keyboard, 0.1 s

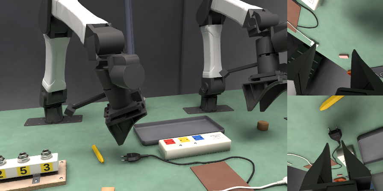R -63 316 592, 34 94 11, -9 -8 99, 26. L 327 269 693, 2 90 -43, 75 27 60, 75. Camera 385, 0 32 95, 100 0 0

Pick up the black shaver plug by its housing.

R> d6 f6 w2 q2
